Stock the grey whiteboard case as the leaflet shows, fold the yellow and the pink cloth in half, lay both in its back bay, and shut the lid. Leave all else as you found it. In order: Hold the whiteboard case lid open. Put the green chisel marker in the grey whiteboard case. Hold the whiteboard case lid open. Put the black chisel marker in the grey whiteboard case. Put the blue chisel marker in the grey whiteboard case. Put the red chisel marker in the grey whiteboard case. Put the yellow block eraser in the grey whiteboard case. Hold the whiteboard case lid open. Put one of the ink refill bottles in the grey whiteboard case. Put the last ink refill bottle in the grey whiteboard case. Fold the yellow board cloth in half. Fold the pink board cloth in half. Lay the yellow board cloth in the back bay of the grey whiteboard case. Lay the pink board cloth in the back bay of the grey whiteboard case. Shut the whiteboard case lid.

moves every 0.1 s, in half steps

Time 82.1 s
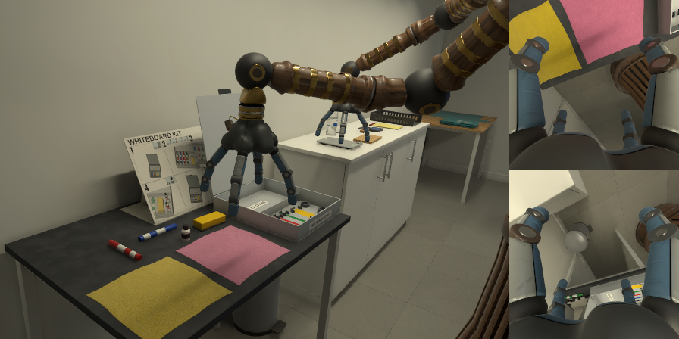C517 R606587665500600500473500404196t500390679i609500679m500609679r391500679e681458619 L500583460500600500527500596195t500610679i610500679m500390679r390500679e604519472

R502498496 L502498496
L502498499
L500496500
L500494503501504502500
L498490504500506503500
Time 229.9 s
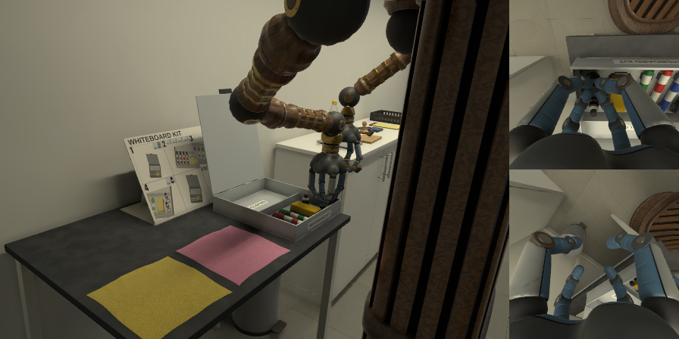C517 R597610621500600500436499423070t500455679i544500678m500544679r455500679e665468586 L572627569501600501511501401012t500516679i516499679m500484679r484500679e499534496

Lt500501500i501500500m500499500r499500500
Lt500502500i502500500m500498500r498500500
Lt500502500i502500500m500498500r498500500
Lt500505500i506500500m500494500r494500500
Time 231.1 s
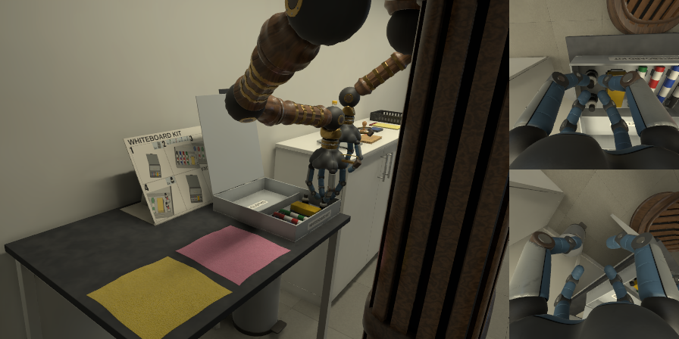C517 R596610621500600500436499423072t500454679i545500678m500545679r455500679e665468586 L571621567501600501509501400029t500524679i525500679m500476679r475500679e495533495

R461498456500494500500 L435464441503520499500t500515500i515500500m500485500r486500500e412494468
R442498437499492502500 L425478430501522498500t500517500i518500500m500482500r482500500e406496458
R431500424499490502500 L421490425501524498500t500516500i517500500m500483500r483500500e409500450
R429502420499488502500 L421496425501524498500e411502442
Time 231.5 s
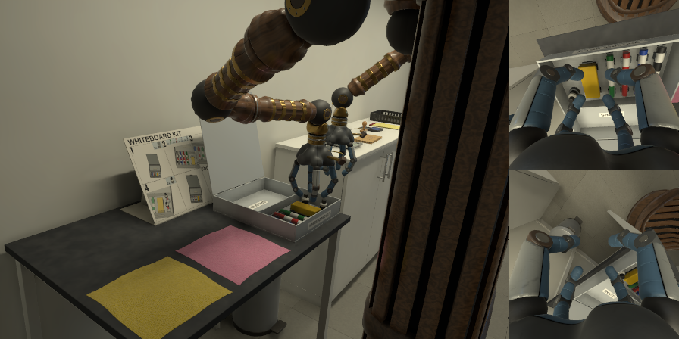C517 R585610609499600499441499419078t500451679i549500679m500548679r451500679e660469589 L555616553503600504493504400066t500544679i543500679m500458679r458500679e473533485

R430502419497488501500 L421500425500526500500e415498440
R428502418496488502500 L421502425500526500500e419496436
R427502419498488503500 L421500425500524500500e420494431
R427500419498488503500 L419500424502524501500e422488428
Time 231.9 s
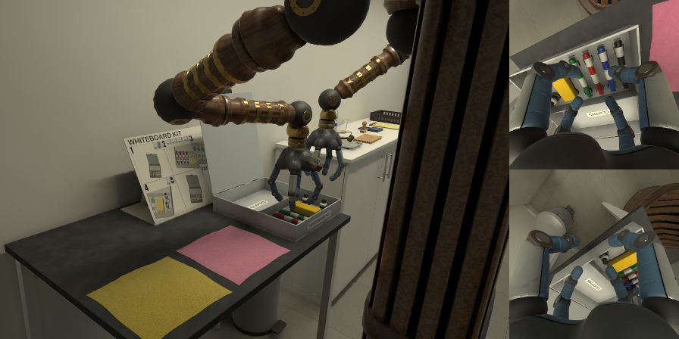C517 R569611591498600498449497414078t500451679i549500679m500548679r451500679e651475595 L538616537504600505475506403077t500549679i549500679m500452679r452500679e454532470

R426500417496490502500 L419500424502526501500e426484426
R425502418498490503500 L419500424503526499500e430480421
R427502419498488503500 L419500424500524500500e432474418
R427502419498488503500 L421500425500524500500e438470417
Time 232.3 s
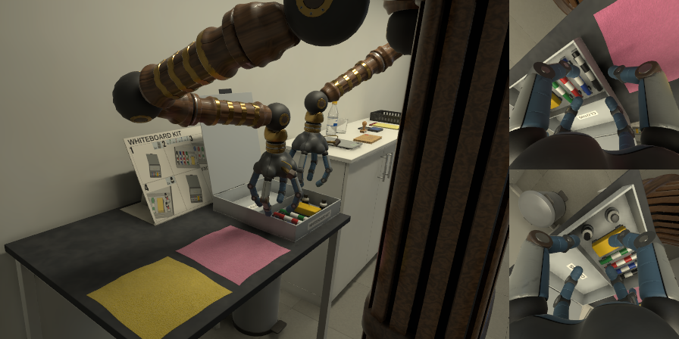C517 R552612574496600496456494410078t500451679i549500679m500548679r451500679e638483601 L521616521506600507457509410077t500549679i549500679m500452679r452500679e437528451

R427502419499488502500 L421500425502526501500e442466414
R428502418499488502500 L421500425503524499500e445464409
R428500418498490503500 L421500425503524499500e449458407
R427500419498490503500 L421500425502524501500e455454408
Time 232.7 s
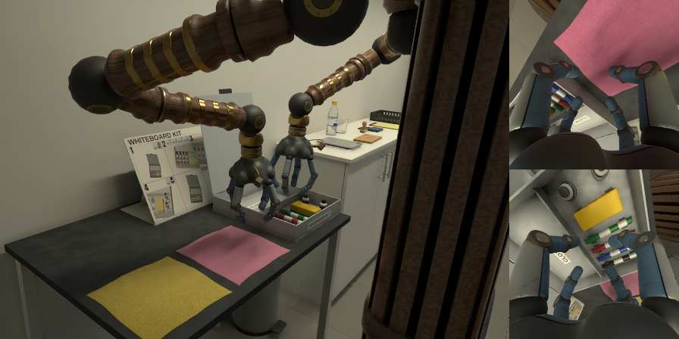C517 R536612557495600494464493407078t500451679i549500679m500548679r451500679e620493605 L503616506507599509441511420077t500549679i549500679m500452679r452500679e425520431

R427502419498488503500 L423500426503524502500e462452408
R425502418498488503500 L423500426503524502500e465448402
R427502419498488503500 L421498425503524499500e473442405
R427502419498488503500 L421498425503524499500
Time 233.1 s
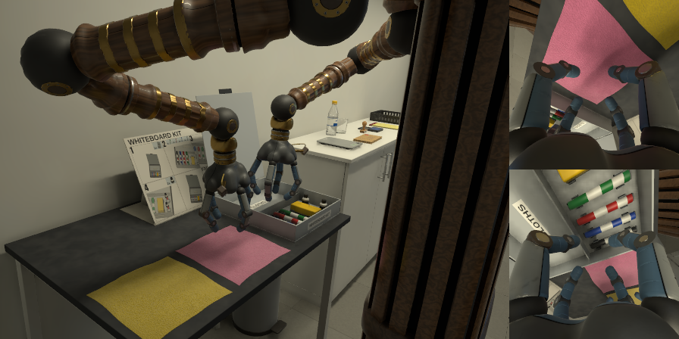C517 R520613539494599492472491404078t500451679i549500679m500548679r451500679e598503606 L486616490508599510427513433077t500549679i549500679m500452679r452500679e417509409

R427502419498488503500 L420500427503524502500
R428500418498490503500 L421500425503524502500
R429500420500490504500 L421500425503524502500e495432418
R429502420500488504500 L423498426504524500500e501428428
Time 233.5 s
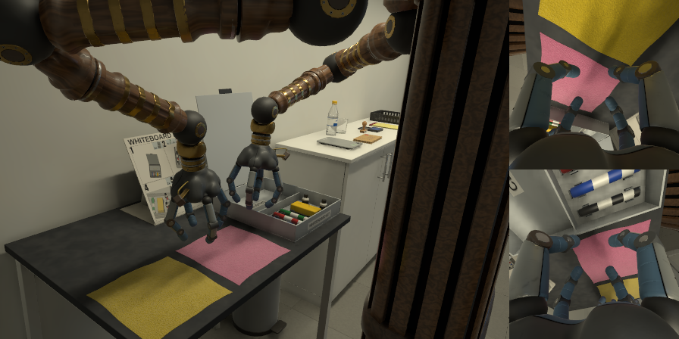C517 R504614522492599491481489402078t500451679i549500679m500548679r451500679e576512602 L469617474509599512416514448077t500549679i549500679m500452679r452500679e415495388

R429502420498488503500e399526463 L422498428504524500500
R427502419497490505500e402522458 L422500428503524502500
R429502420499490506500 L422500428503524502500e518466420
R430502421499488506500 L424498429505526503500e527492400
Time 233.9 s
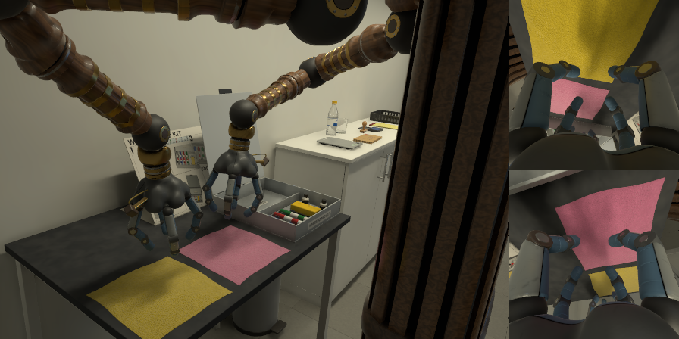C517 R487615504491599489489488401078t500451679i549500679m500548679r451500679e554517592 L451617458511599513407515465077t500549679i549500679m500452679r452500679e418483371

R428500422500488504500 L423502426506524501500e532502403
R429502420498490503500 L425506427505524503500e537516406
R430502421497490505500 L429518432505524503500e534522423
R429502423499488506500 L437536442503520502500e532546438
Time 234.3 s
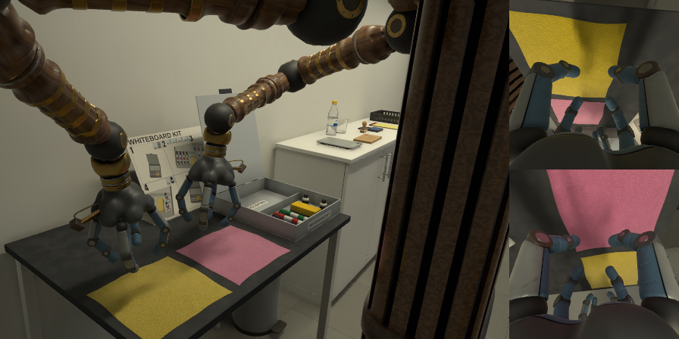C517 R471615487490599487498487401078t500451679i549500679m500548679r451500679e535520580 L434619442513598516402515484077t500549679i549500679m500452679r452500679e425484350

R430504426499488506500 L455546459502514501500e522554462
R428508425499490506500 L480546479501508503500
R434520428499490506500 L495532492501504503500
R442536437499490506500 L502514501
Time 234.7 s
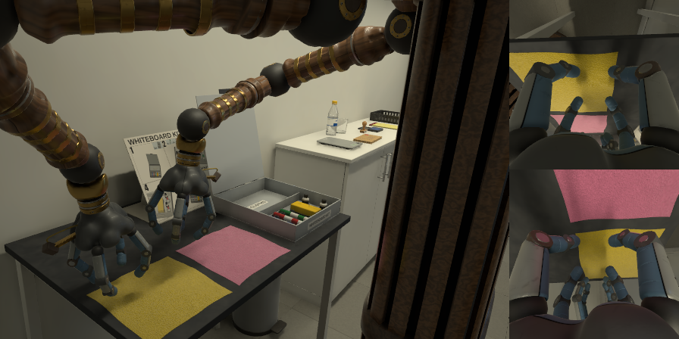C517 R455618470489598486507487401078t500451679i549500679m500548679r451500679e520523564 L427628436514598516402515491077t500549679i549500679m500452679r452500679e429493345

R458546454e466522443
R481546477498498503500
R496534495
R502516501
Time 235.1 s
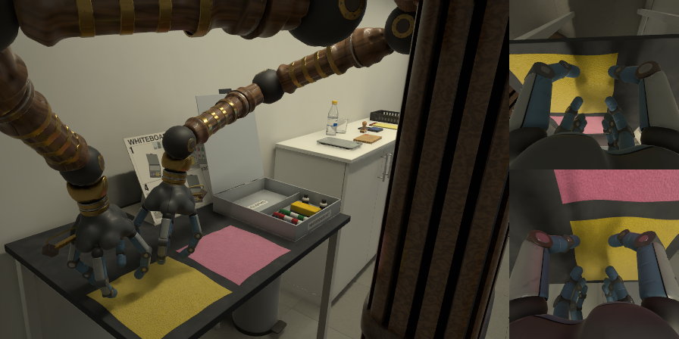C517 R449627463488598485510486402078t500451679i549500679m500548679r451500679e516528555 L427629436513598516401515491077t500549679i549500679m500452679r452500679e429494345

hold
hold
hold
hold
R503498502
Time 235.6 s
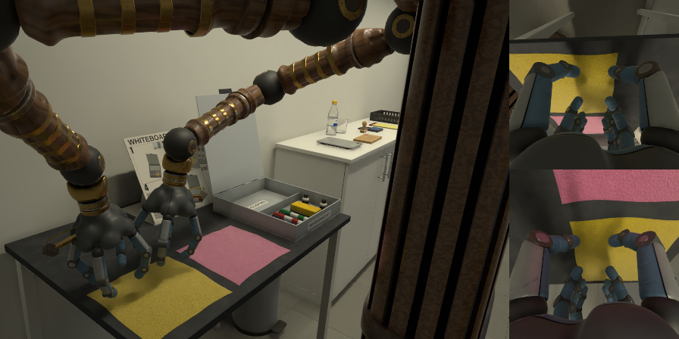C517 R449628463487598484510486402078t500451679i549500679m500548679r451500679e516528555 L427629437513598516401515491077t500549679i549500679m500452679r452500679e429494345

R504498505 L505498503
R504498505
hold
hold
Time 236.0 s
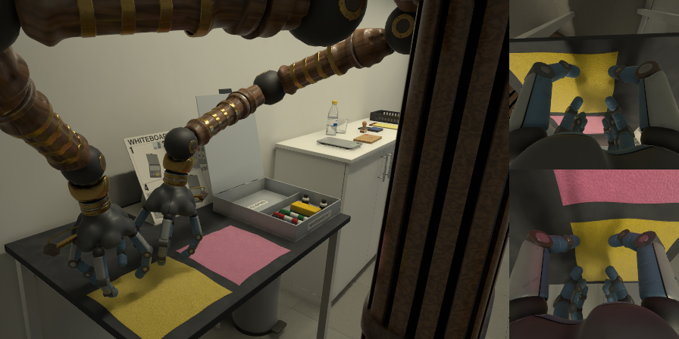C517 R449628464487598484510486402078t500451679i549500679m500548679r451500679e516528556 L428629437513598516401515491077t500549679i549500679m500452679r452500679e429494345

hold
R507514500500498500500 L507514497e510532492
R510530499 L509528496e520560482
R508532498 L509530496500498500500e516552489
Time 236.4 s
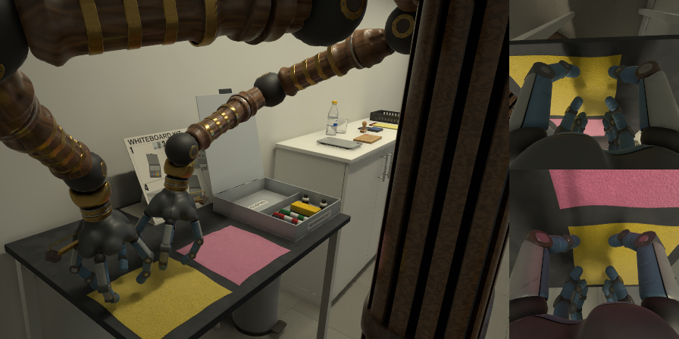C517 R450632464488598484511486402078t500451679i549500679m500548679r451500679e517530555 L429633436513598516402515491077t500549679i549500679m500452679r452500679e431500343

R505522499 L507522497
R504516500 L504516500
R503514502 L503514502
R503508502
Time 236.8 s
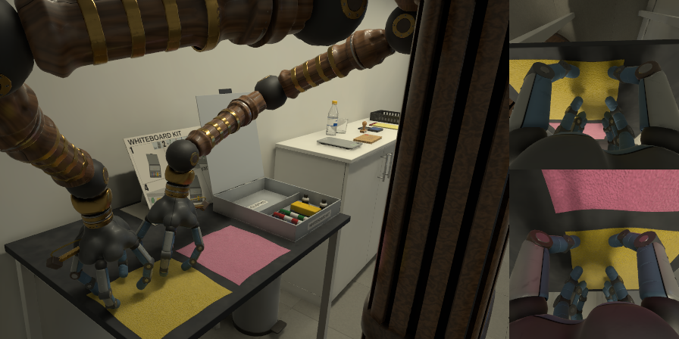C517 R450635464487598484511486402077t500452678i549500678m500548679r451500679e517532554 L429635436512598515401514490076t500547678i549499679m500452679r452500679e432503343

hold
Lt500502501
R503502499500500500500i500499501
hold
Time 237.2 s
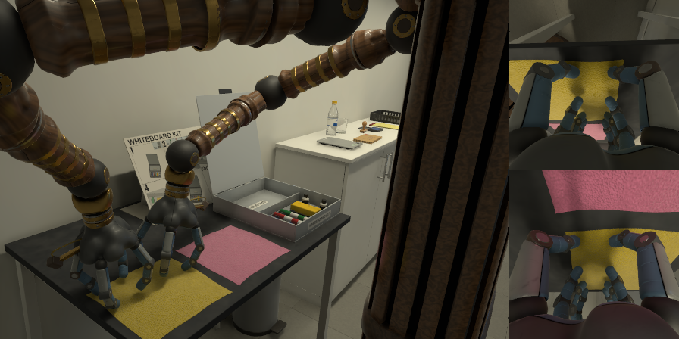C517 R450636464488598485511486402077t500452678i549500678m500548679r451500679e517532554 L428636436512598515401513490076t500547678i549499679m500452679r452500679e432503343

Lt500503501
R503500499t500501501i498499501m500498500r503500500 Lt500499501i498502501m500503500r504500500
R503502502500500500500t500502500i496500499m500496499r505500499 L504506500500500500500t500498500i495501499m500505499r506500498
R505504503503500499500t500511497i484500495m500484495r516500495 L503508499t500490497i484501495m500517495r517500494
R507504504504500498500t500519493i473499490m500473490r526500490 L502510497497500501500t500481493i472501489m500527489r527500489
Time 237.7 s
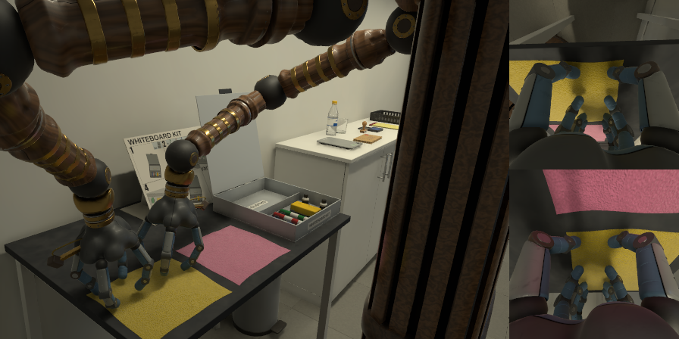C517 R450636464488598486511487401069t500455678i544501678m500543677r457500678e517532554 L428636436511598514401512490068t500545678i544499678m500457678r459500677e431503343

R508502502504500498500t500520493i472499489m500473489r527500489 L503508495497500501500t500480493i473501489m500526489r526500489
R505500503504500498500t500514495i480500492m500480492r519500492 L505504496497500501500t500485495i481500493m500518493r518500493
R507500504505500496500t500490506i514500508m500514508r486500508 L500500496496500502500t500511506i515500509m500486509r485500509
R506500506t500491507i514500511m500514511r486500511 L499500497495500504500t500509507i514500511m500486511r486500511
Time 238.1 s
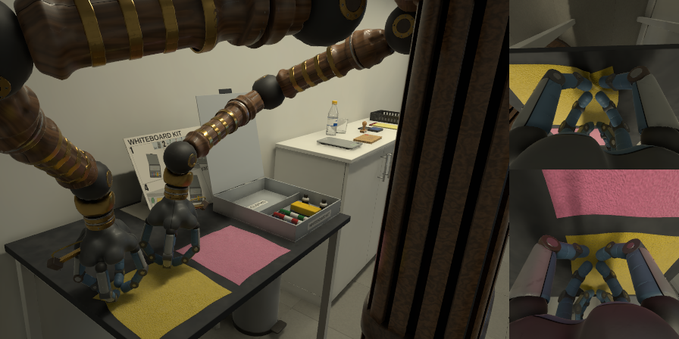C517 R451637465491599489511490401028t500472673i520500670m500520670r480500670e515532552 L428637435509599512401510490028t500528673i521500670m500480670r480500670e431504344

R504500505504500498500t500496506i511500509m500512509r488500509 L499500497495500504500t500504506i511500509m500489509r489500509
R504502505505500496500t500507502m500501503r499500503 L499502495495500504500t500497504m500500502
R507504504505500496500t500504502i495500501m500495501r505500501 L497506493496500502500t500494502i498501502m500506500r504500500
R508504502505500496500t500504500r506500500 L498508492496500502500t500499502r505500500
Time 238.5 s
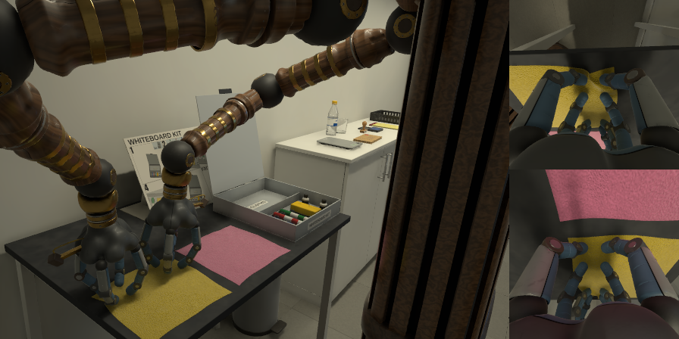C517 R452637466493599492511493401041t500471679i531501679m500531679r468500679e514531551 L427637434506599509401507490037t500526677i528497677m500470679r469500679e430503346

R508504502t500506500i493499500m500493500r507500500 L500508493495500501500t500497501i496503501m500507500r507500500
R507506504502500497500m500494500r506500500 L500508493493500503500i492504501r510500500
R507506504503500495500t500506501i492499500m500492500r507500500 L498508492t500496501i491504501m500507500r507500500
R508506502505500496500t500509501i489499500m500488500r511500500 L499508495496498502500t500492502i491505502m500510500r510500500
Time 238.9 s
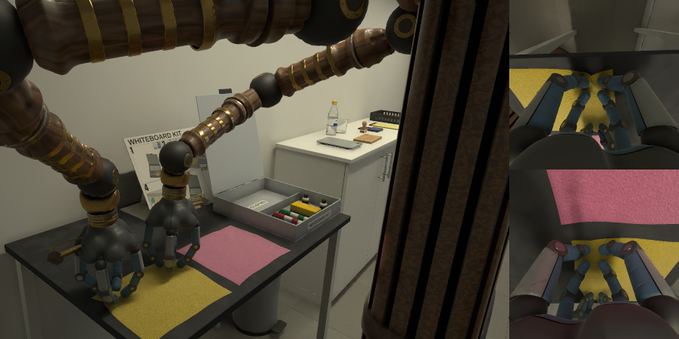C517 R452637467496600495511496401027t500478679i524500679m500524680r476500679e513530549 L426637433504600505401505490025t500521678i521495678m500476679r477499680e429503347

R509506501t500507500i493500500m500492499r508500499 L499510495496498502500t500492501i500505501m500510500r503501499
R510506499501500498500t500509495i487500493m500486493r514500493 L498512496498500503500t500493496i487505493m500513493r518501491
R508504498t500517490i477500486m500476485r524500486 L498510496t500485491i474505485m500524486r532502483
R505486499t500519489i473500482m500472482r528500482e496490502 L501494494t500483488i469504481m500527481r537502479
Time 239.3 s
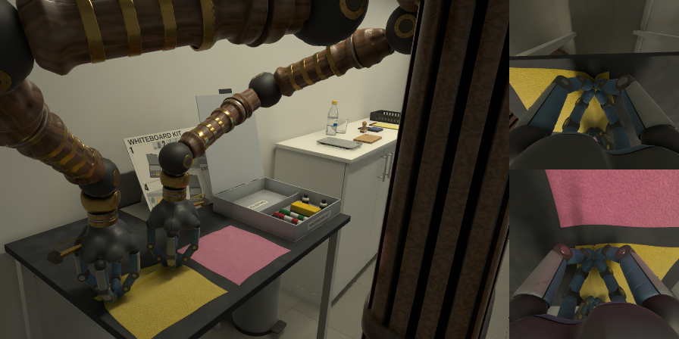C517 R453638467497600497511498401004t500488676i512501676m501511675r489500675e512530549 L426638433503600504401503489003t500512676i513498675m500489675r486499676e429503348

R503466502m499477485r523500485e495480509 L502470497t500485491i475502485m500522485r528501483
R503452502e494476510 L505454499r522499486
R504448500e494476510 L504446500
R504452500e494480506 L503452502r522499485
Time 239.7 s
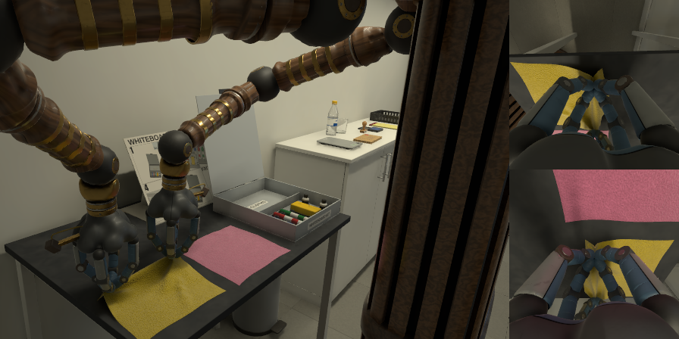C517 R453629467497600497511497401002t500489677i512502676m500510675r491499675e511525552 L426629432502600504401503489002t500512676i512498676m500491675r491501675e429497345

R502462501t500515490e495482504 L502462501
R503480499 L502480501
hold
L503498499
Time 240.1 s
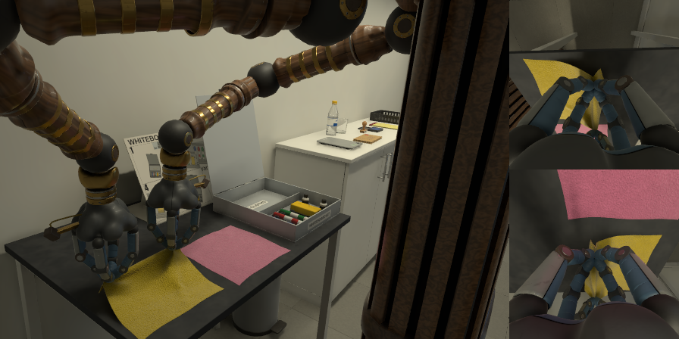C517 R453624467497600497511497401002t500489676i512502676m500510675r491499675e511522553 L426625432503600504401503489002t500512676i512498676m500491675r491501675e429493345

R502498501
hold
hold
hold
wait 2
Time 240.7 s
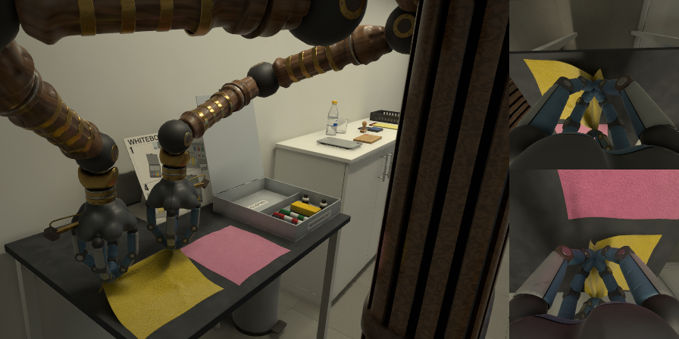C517 R453624467497600497511497401002t500489676i512502676m500510675r491499675e511522553 L426625432503600504401503489002t500512676i512498676m500491675r491501675e429493345

R492482509 L492482509
R480464518 L482464519
R469446528 L470446527
R466436533 L464434530
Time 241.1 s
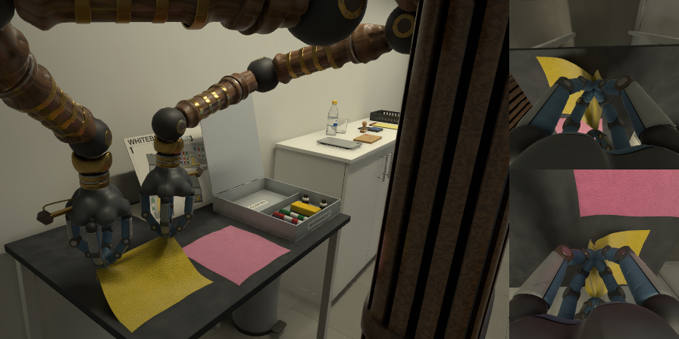C517 R448615472497600497511497401002t500489676i512502676m500510675r491499675e511519555 L420616436503600504401503489002t500512676i512498676m500491675r491501675e427489347

R462426533e489454510 L459426529
R459422534e488450509 L458424531500498500500
R459420534500498500500e489454507 L459422529e486452524
R462420533e493458508 L459420529500498500500
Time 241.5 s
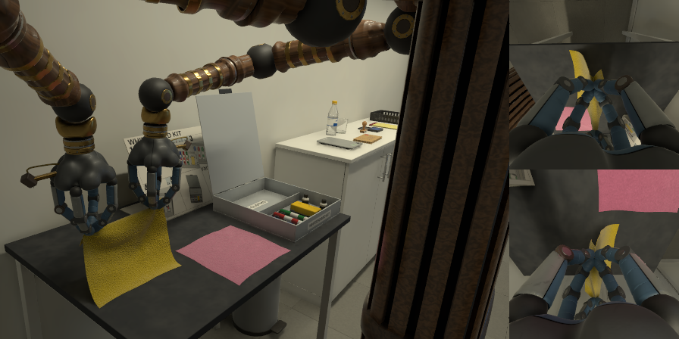C517 R438598479497600497512497401002t500489676i512502676m500510675r491499675e509508558 L411599443503600504401503488002t500512676i512498676m500491675r491501675e425478351

R461420535500498500500e492456505 L459418529
R464428532 L465428528500498500500
R482462519501498498500 L482462515
R502504501 L501504498500498500500
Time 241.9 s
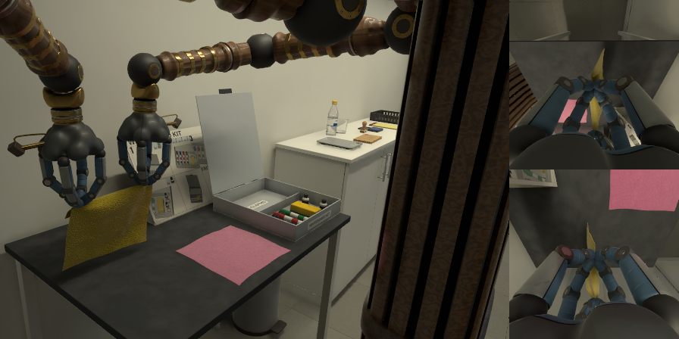C517 R432587484498600497513497401002t500489676i512502676m500510675r491499675e508501559 L405588448503600504401503487002t500512676i512498676m500491675r491501675e424470354

R522542487 L519540483
R534560478 L533560476
R539568474e503538490 L539568474e500540493
R540568472e505536491 L539568474
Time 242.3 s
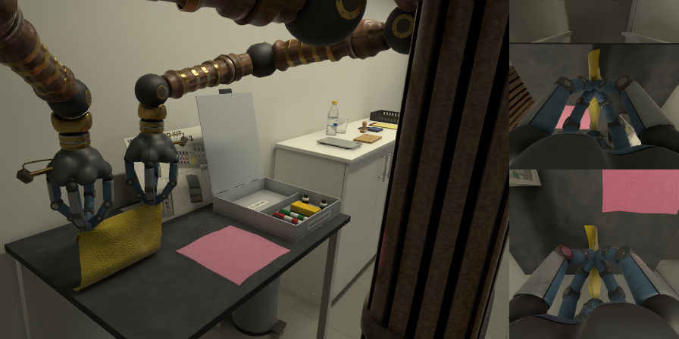C517 R438601479498600497513497401002t500489676i512502676m500510675r491499675e509507558 L411601442503600504401503486002t500512676i512498677m500491675r491501675e425477351

R542562472e504538489 L543562470
R550558467e504538489 L549556464
R555550458e504534489 L557548459
R562544455e503532488 L562542455
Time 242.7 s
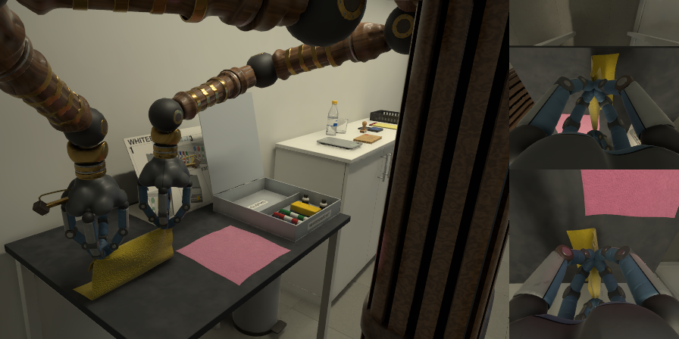C517 R449613471498600497513497401002t500489676i512502676m500510675r491499675e510515556 L422614435503600504401503487002t500512676i512498677m500491675r491501675e427484347

R564538454e504530489 L563538453
R565536453e502530485 L564536454
R564534454e501528482 L564534454
R562530455e501528482 L563530456
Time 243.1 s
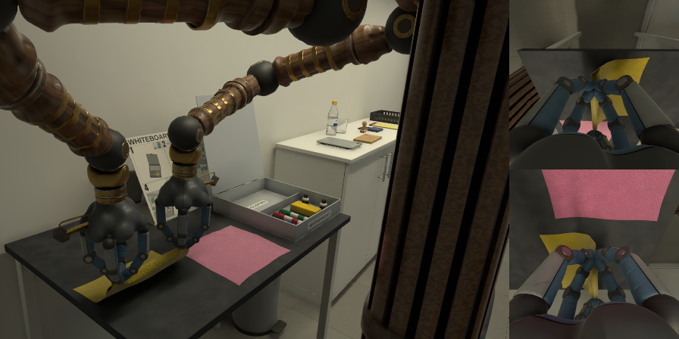C517 R462621461498600497513497401002t500489676i512502676m500510675r491499675e510521553 L435622424503600504401503487002t500512676i512498677m500491675r491501675e433490338

R550524462e500524484 L552524463
R537518473e500518488 L537516473
R522508487 L520506486
L509502496498500499500
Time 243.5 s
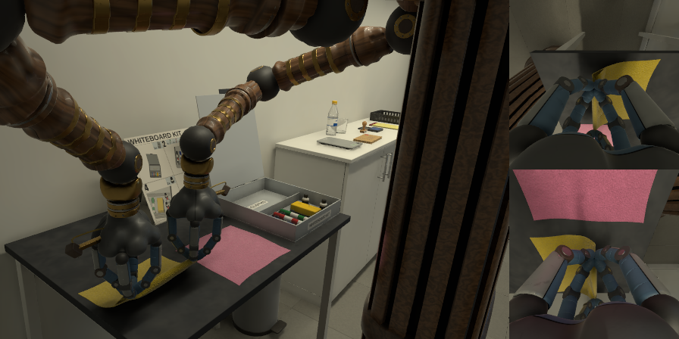C517 R469624456498600497513498401002t500489676i512502676m500510675r491499675e511525550 L441625419503600504401503486002t500512676i512498677m500491675r491501675e437493333

hold
hold
hold
hold
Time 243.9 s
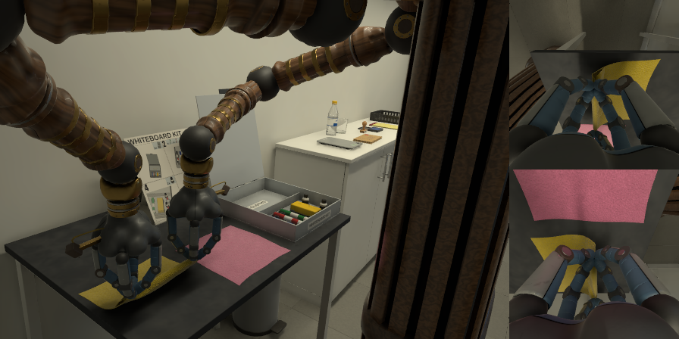C517 R469624456498600497513497401002t500489676i512502676m500510675r491499675e511525550 L441625419503600504401504487002t500512676i512498677m500491675r491501675e436493333

R484498511 L485498510
R465498523500498500500 L466498522
R449498535 L450498533500498500500
R442498540499498502500e496486502 L444498539
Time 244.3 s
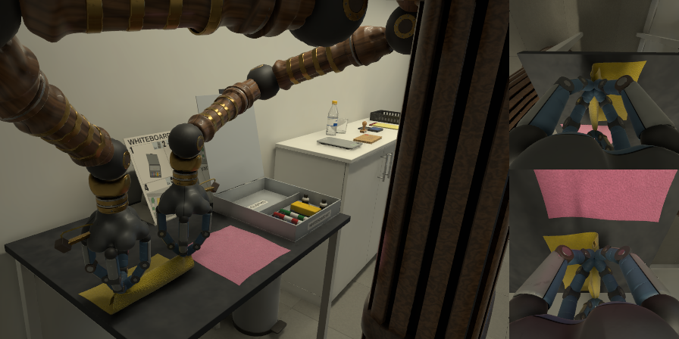C517 R460624462498600497514497401002t500489676i512502676m500510675r491499675e511524551 L433625425503600504401504486002t500512676i512498677m500491675r491501675e433492338

R439498540e494488499 L443498538499498502500
R442500540500498500500e493490496 L444498536499498502500
R445504537e492494493 L446502536
R452508534 L454508531502498501500
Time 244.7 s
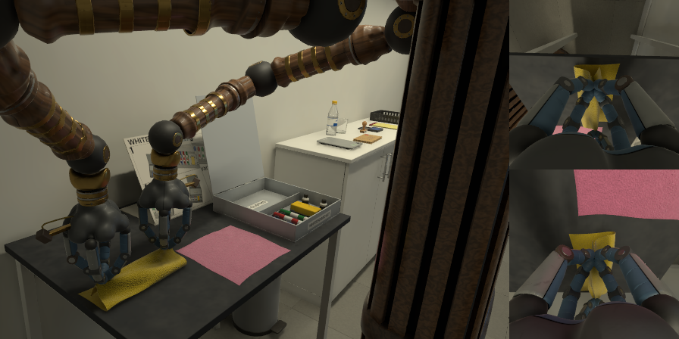C517 R447625470498600497515497401002t500489676i512502676m500509675r491499675e509522551 L420626433503600503401504485002t500512676i512498677m500491675r491501675e428493346

R471522522501498503500 L472522520
R489534510 L489534507
R509538496 L508538495
R519536488 L519536488
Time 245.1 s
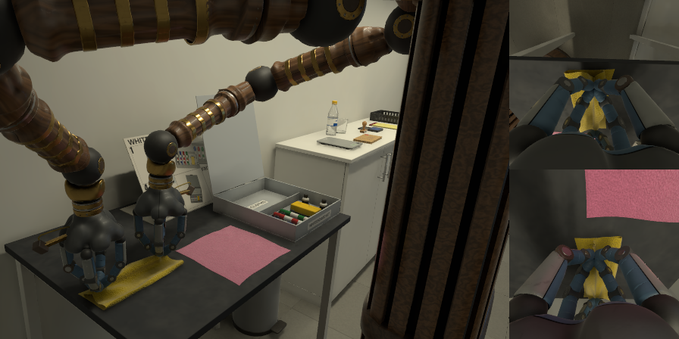C517 R445633471498600497516497401002t500489676i512502676m500510675r491499675e510525549 L418634434503600504401504484002t500512676i512498677m500491675r491501675e427499349

R522532487 L520532486
R518526490r520501486 L518526490m500521486
R511514493499500502500t500510494i484498490m500485490r513501491e501506494 L513514498503500499500t500490494i483502489m500514491r515499490
R502504497496500502500t500500499i497498498m500499498r500501499 L511504502504500498500t500500499i496502497m500501499r501499498
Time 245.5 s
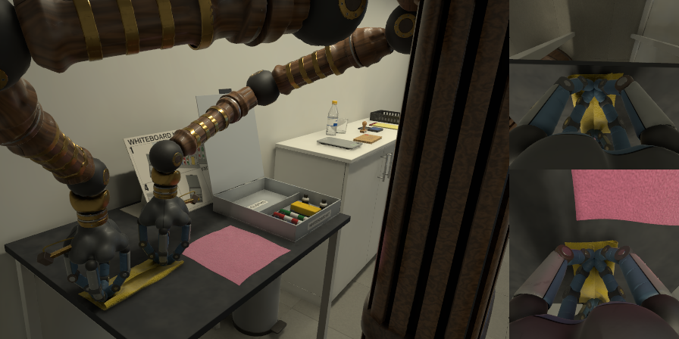C517 R447637469497600496516497401002t500488677i512501676m500510676r491499675e511528547 L421637432503600505401504484002t500512677i512499677m500490675r491501675e429502348

R499500495493500503500t500488502i511498503m500513503r486501504 L510504503504500498500t500511502i511501502m500487503r486499503
R499498495495500504500t500493502i508499503m500509503r490501504 L509504505505500496500t500507503i508501503m500490504r489499504
R499498495495500504500t500487503i514499503m500512503r487500504 L509502508506500494500t500512503i515501503m500488503r486499503
R498498496493502503500i506500502m500506502r494500502 L508500510505500496500t500511504m500494502r494500502
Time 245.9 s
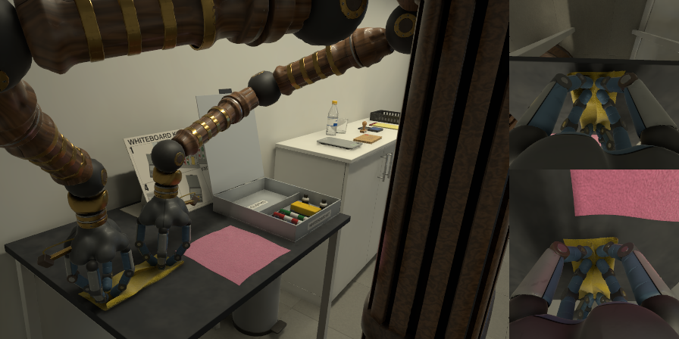C517 R446637468494600493516494402023t500479678i521500678m500521678r479500679e512529549 L422637433506600508402507484020t500519677i519501677m500479679r478500679e430503346

R498498496493502503500t500485502i511500501m500509501r491500500 L507502509505500496500t500517503i519500503m500491500r491500500
R499498497495500504500t500490502i506500501m500503500r497500500 L507502509505500496500t500513503i513499503m500497500r497500500
R499498495495500504500t500486502i512501500m500507500r493500500 L506502506506500494500t500518503i517498503m500493500r493500500
R499498495495500504500m500504500r496500500 L507502504506500494500t500515503m500496500r496500500
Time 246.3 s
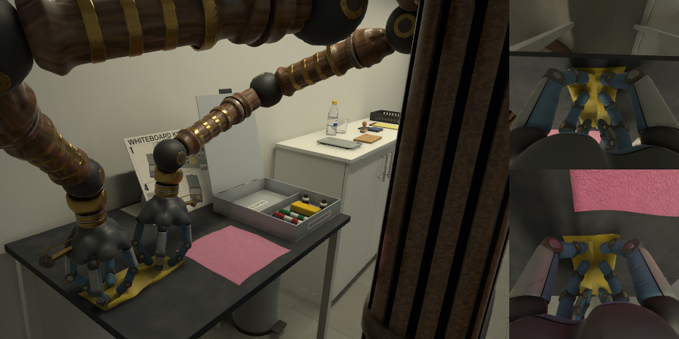C517 R445636467492599489516491402041t500468679i530500679m500528679r472500679e513530550 L423637435508599511402510484038t500530677i530501678m500472679r472500679e430503345

R499498495495500504500t500486501i514501500m500509500r491500500 L507502504507500497500t500520502i519497502m500491500r491500500
R499498497493500503500t500490501i504500500m500505500r495500500 L506502506507500497500t500516503m500494500r494500500
R499498497493500503500t500487500i505500500m500509500r491500500 L506500506505500496500t500520502i520497502m500490500r490500500
R498498496495500504500i503500500 L507500504505500496500t500517502i519497502
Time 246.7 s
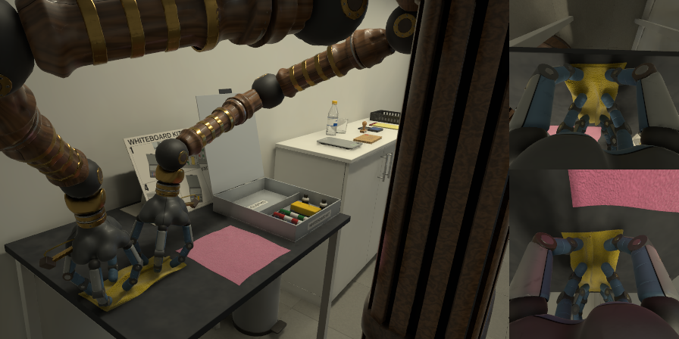C517 R445636466489598485516487402060t500457678i538500679m500536679r464500679e515531552 L424636436510598515402513485060t500543677i542500677m500463679r463500678e431503344

R498498496496500502500t500486500i508500500m500511500r489500500 L507502504505500496500t500521502i522498502m500489501r489500501
R498494496i505500500m500507500r493500500 L505500503t500518502m500492500r492500500
R499478497499500502500t500487500i508500500m500509500r491500500 L502482504t500519502i519498502m500492500r492500500
R502458501m500506500r494500500e495478513 L502462504t500515502m500495500
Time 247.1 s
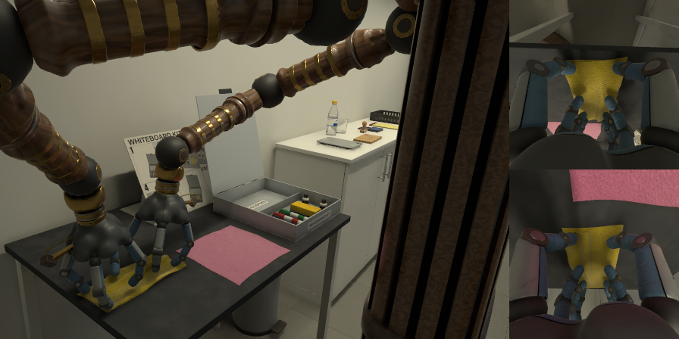C517 R444633465488598484516487402083t500443678i546500679m500546679r454500679e515531552 L424633437511598516402514485089t500562679i561499679m500454679r454500679e432503343

R510440511t500496500i499500500m500498500r501500500e498464527 L512442512t500495500i494500499m500510498r509500498
R525434524t500509499i488500497m500487497r512500497 L525434524t500478496i473501494m500522493r522500493
R544452547498502499500t500500501i501500500m500502500r498500500 L544452547500502500500t500499500i499501500m500497500r497500500e481482528
R559480565t500504501 L557478569500504500500t500502500i502501501e474508547
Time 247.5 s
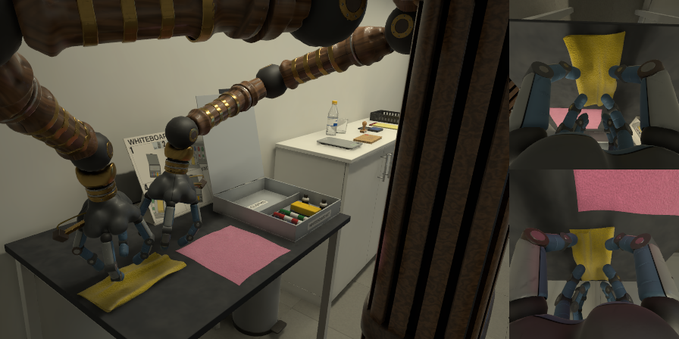C517 R450622472488598484515486402078t500445678i543500678m500542678r457500678e518524562 L431623444512598517402514486071t500553678i550499677m500462676r462500676e430496344

R567498575500502500500t500503501 L563496577t500501502i503501503r485500504e472528563
R569504576500502500500t500505500 L565502578500502500500t500496500
R568504573t500505500 L566504577t500495500i495500500
R568504573499502497500t500506499i491500498m500491498r510500498e566490558 L564502576500504500500t500497499i495500499m500504499r504500499
